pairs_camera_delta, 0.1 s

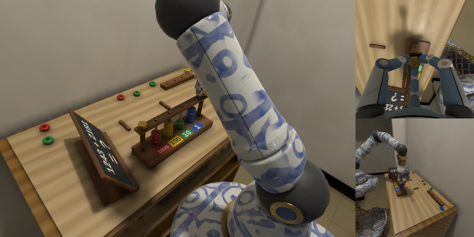R 92 -98 776, -9 76 65, 41 62 -67, 21, tips 0 -19 146, 16 10 146, -16 9 147. Base. Camera 570, 10 -76 -64

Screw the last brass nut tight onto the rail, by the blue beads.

position x=+0 y=-1 z=-1 rotation rx=+1.8 ry=-14.4 rz=-12.5 grip=+2 thumb thumb_x=+0 thumb_y=-1 thumb_z=+0 index index_x=+1 index_y=-1 index_z=+0 middle middle_x=+0 middle_y=+0 middle_z=+0
